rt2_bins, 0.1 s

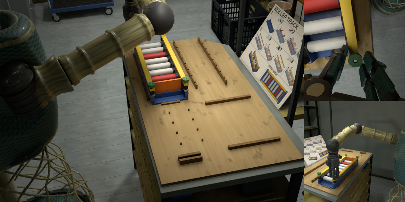R 675 271 122, 0 0 -100, -75 66 0, 35. Base. Camera 11 -1339 989, 33 73 -60, 89 -45 -5

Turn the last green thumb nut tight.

0 128 128 128 128 128 128 255 128 128 128
